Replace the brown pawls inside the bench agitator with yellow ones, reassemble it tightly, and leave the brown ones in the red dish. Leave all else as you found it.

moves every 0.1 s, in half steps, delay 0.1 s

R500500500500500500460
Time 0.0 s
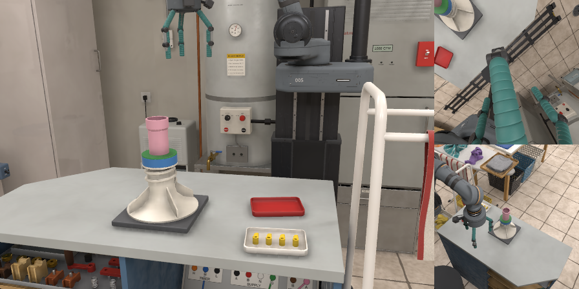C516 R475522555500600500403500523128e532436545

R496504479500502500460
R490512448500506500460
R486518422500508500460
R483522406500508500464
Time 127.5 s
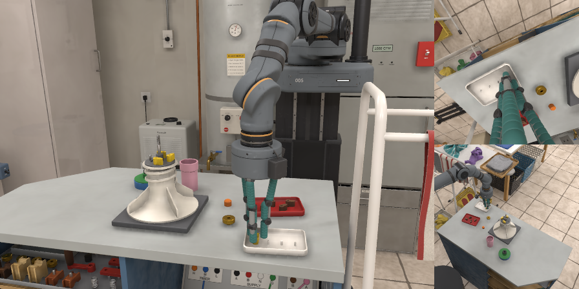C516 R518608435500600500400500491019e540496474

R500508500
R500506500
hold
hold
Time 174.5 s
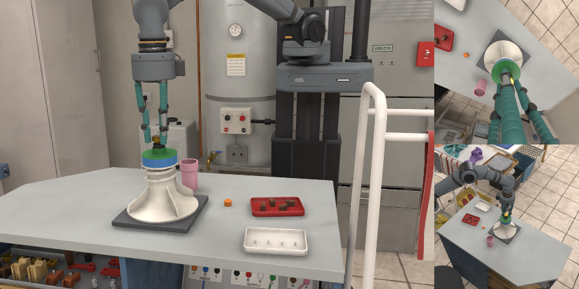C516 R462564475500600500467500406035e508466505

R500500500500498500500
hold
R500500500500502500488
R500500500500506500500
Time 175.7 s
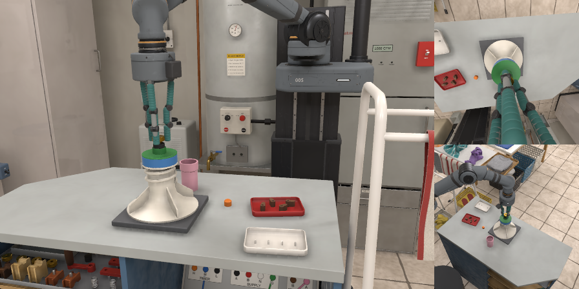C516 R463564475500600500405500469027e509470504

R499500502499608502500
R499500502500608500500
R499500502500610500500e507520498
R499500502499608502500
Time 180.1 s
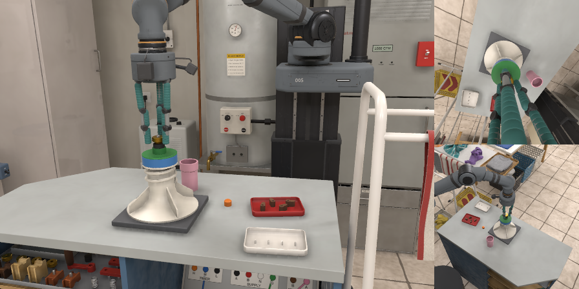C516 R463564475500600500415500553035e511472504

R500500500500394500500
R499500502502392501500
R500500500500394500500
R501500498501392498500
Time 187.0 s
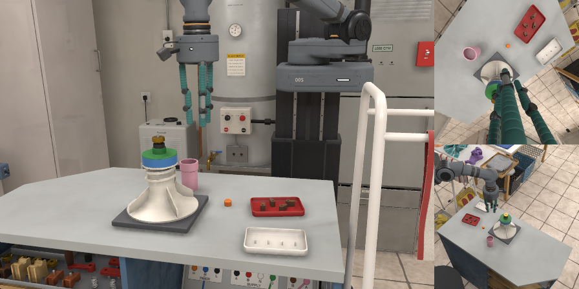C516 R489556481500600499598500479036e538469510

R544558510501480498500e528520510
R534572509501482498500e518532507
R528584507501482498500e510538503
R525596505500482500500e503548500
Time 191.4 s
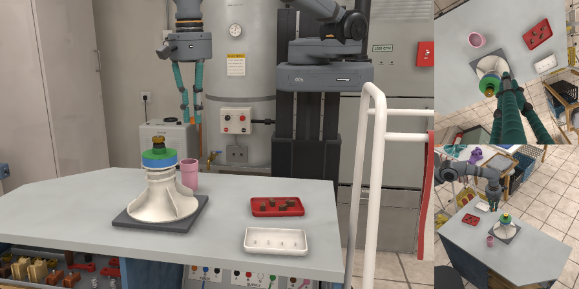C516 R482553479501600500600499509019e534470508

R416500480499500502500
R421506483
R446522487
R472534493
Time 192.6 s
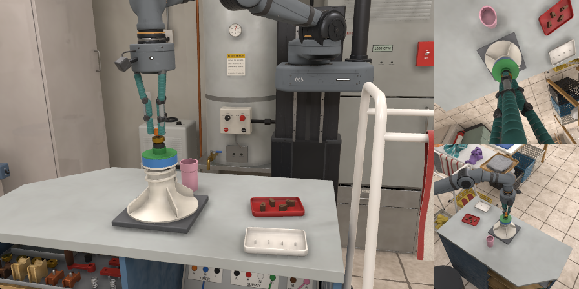C516 R463559475500600500600500509019e514480503

R500510500
R500514500
hold
hold
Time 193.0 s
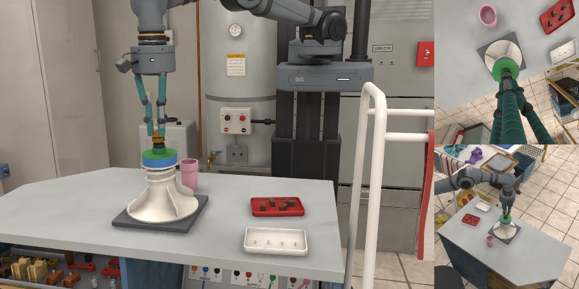C516 R463560474500600500600500509019e514480503

R502508501
R502504501e498506499
R502498501e498504499
R502494501e498500499
hold
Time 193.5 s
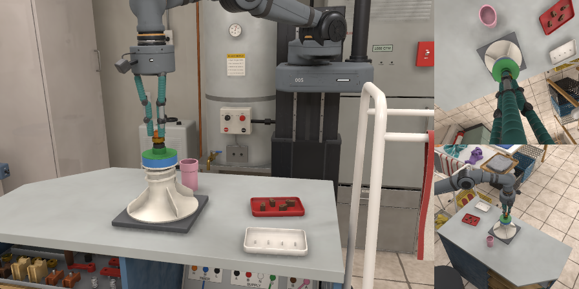C516 R463560474500600500600500509019e514481503

hold
R502494501502500501540
R502496501502500501540
R502498501500500500540
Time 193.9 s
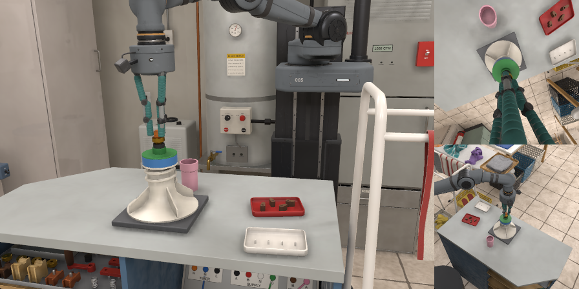C516 R463559475500600500600500509023e514481503

R499500502500500500540
R499480502500500500538
R500456503
R507450516
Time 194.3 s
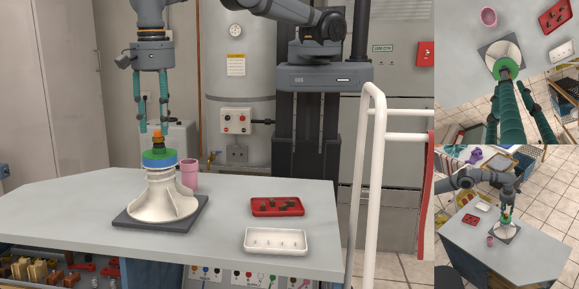C516 R463556475500600500600500509056e514480503

R513462534
R522480559
R529494578501500498500
R531504582
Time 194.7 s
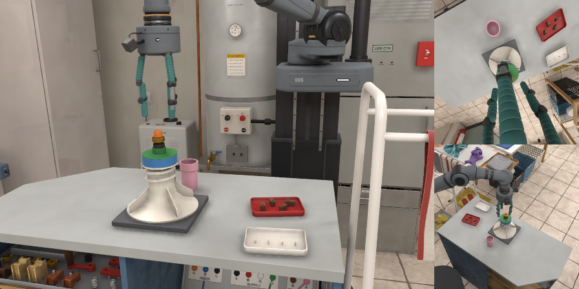C516 R467549487500600500600500509072e521471511

R528510574
R524520566
R520530560
R518540554e517512529
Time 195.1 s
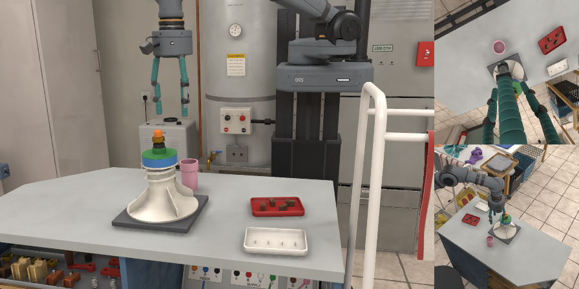C516 R472554502500600500600500509072e527468520

R518552548
R514564540
R512574533
R510588526
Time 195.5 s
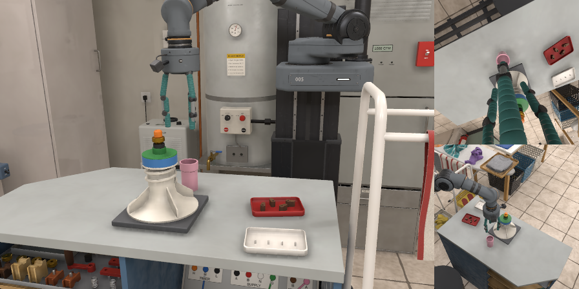C516 R475565510500600500600500509072e529471524

R508596522
R504588514
R503574505
R500542503
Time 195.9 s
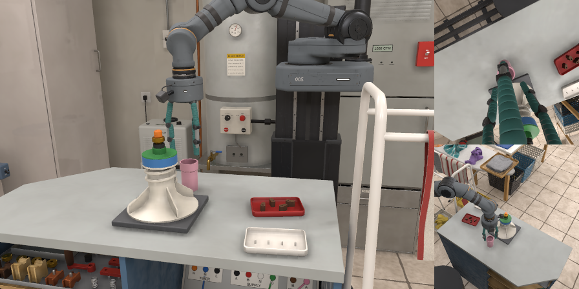C516 R477585514501600500600499509072e526481526

R500512500
hold
hold
R498520499
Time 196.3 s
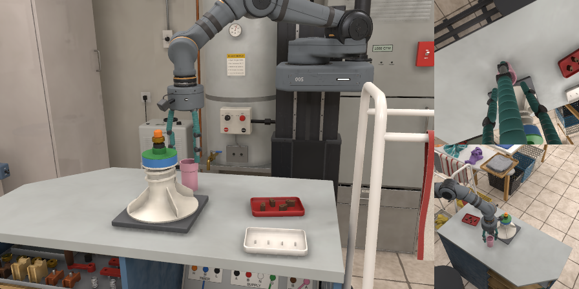C516 R477588514500600500600500509072e526484526

R500542497
R500550497e494540498
R500542497
R503524500
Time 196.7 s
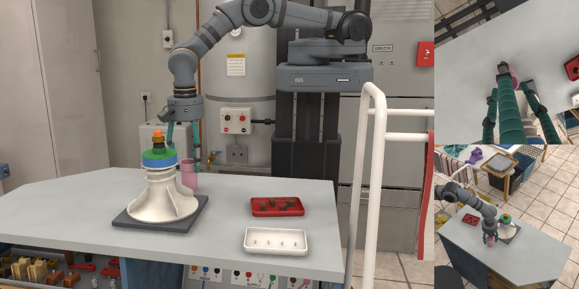C516 R477598514501600500600499509072e524491525

hold
hold
hold
R500500500500500500475
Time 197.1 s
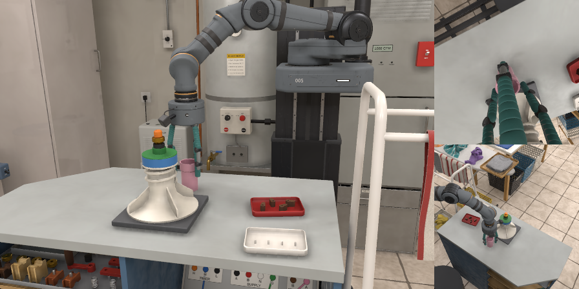C516 R477598514500600500600500509072e524492525

hold
hold
hold
hold
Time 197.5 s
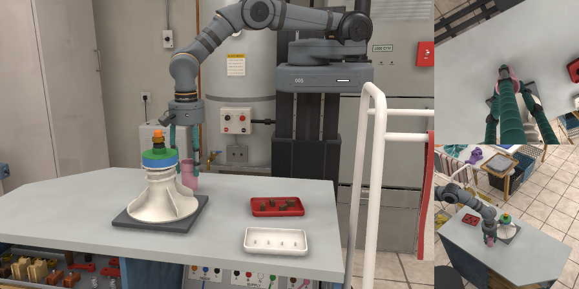C516 R477598514500600500600500509053e524492525

hold
R500496500
R500478500500500500493
R498454499500500500504
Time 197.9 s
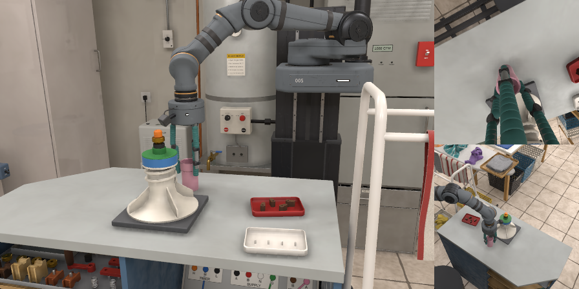C516 R477598514500600500600499509052e524492525

R498424496
R498404493
R497394487
R495392483
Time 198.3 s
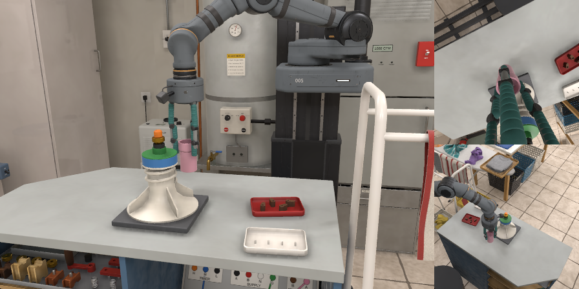C516 R476580513500600500600500509052e527481526

R494394482
R491394480
R492402478e502462488
R490410477e502468488
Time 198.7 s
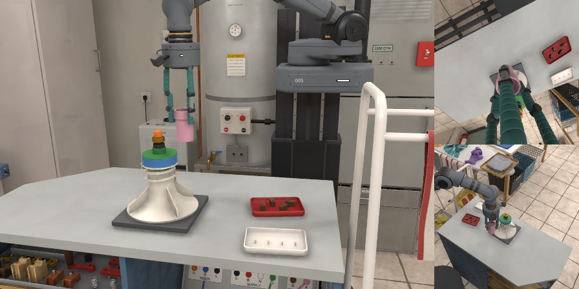C516 R475554508500600500600500509052e530467523

R487424469e495476483
R484438459
R479454447
R476468437
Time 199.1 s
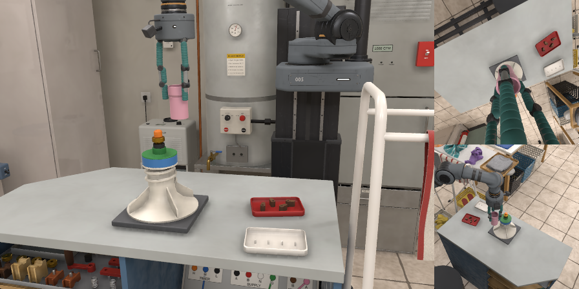C516 R472541501500600500600500509052e528463520

R472480423
R467490414
R467500414
R469510424
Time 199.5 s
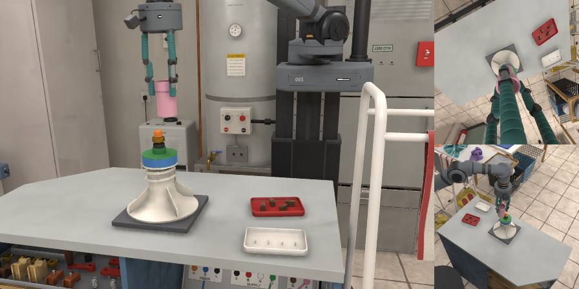C516 R466537484501600501600499509052e520465510

R480536448
R492560475
R499566492
R501560498e505538497
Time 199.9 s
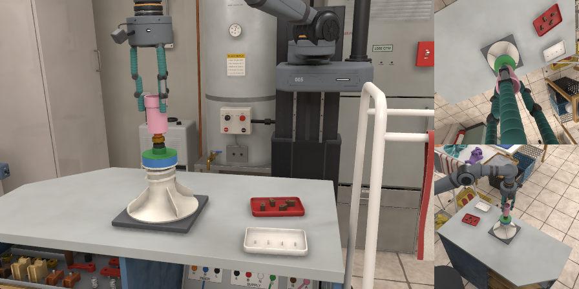C516 R463548475501600501600499509052e513475504

R500536500
hold
hold
hold
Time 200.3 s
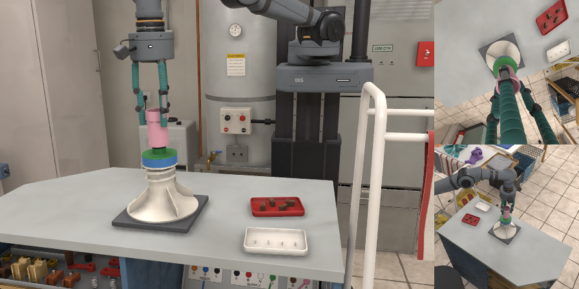C516 R463553475500600500600500509052e514478503

hold
R500504500
R500508500
R500510500
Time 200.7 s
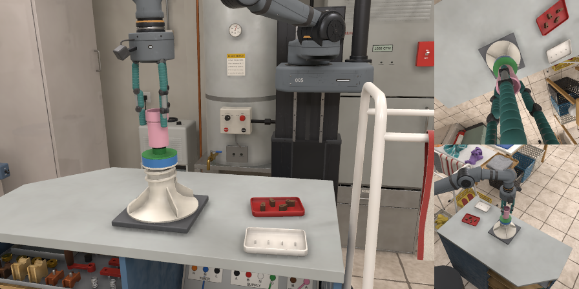C516 R463553475500600500600500509052e514478503

R500510500
R500510500
R500510500
R500510500
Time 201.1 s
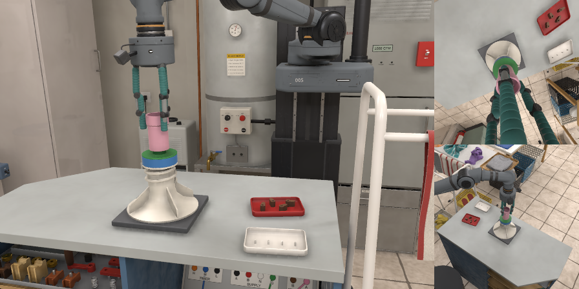C516 R463556475500600500600500509052e514480503

R500508500
R499508502
R499510502
hold
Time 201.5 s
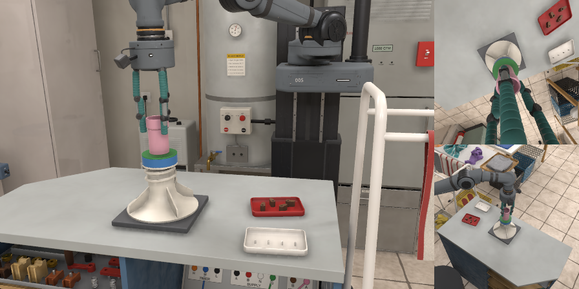C516 R463558475501600500600499509052e514481503

hold
R500500500
hold
hold
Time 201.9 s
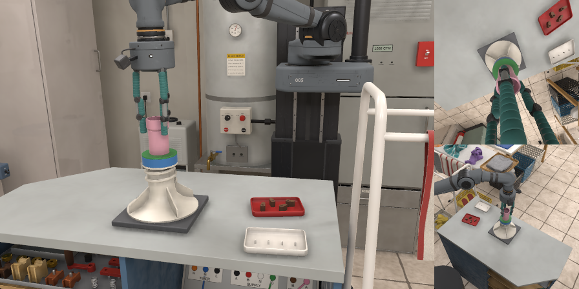C516 R463558475500600500600500509052e514481503

hold
R500500500500500500528
hold
hold
hold
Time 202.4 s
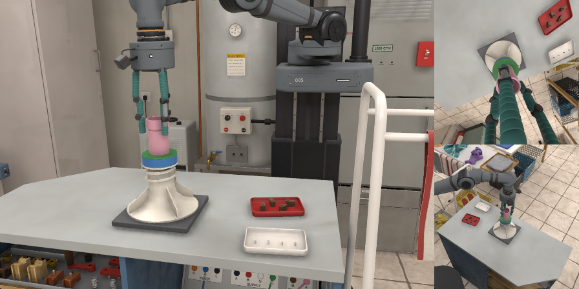C516 R463558475500600500600500509064e514481503

hold
hold
R500492500
R500474500
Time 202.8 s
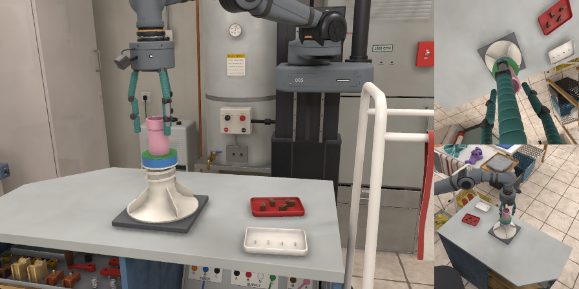C516 R463558475500600500600500509080e514481503

R502456501
R502438501
R503430503
R508436506
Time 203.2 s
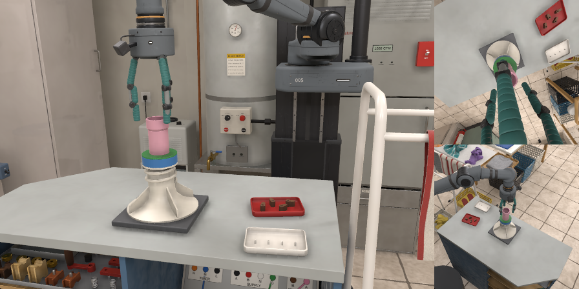C516 R463549475500600500600500509080e514476504

R514450514
R524460522
R536468529
R543476535
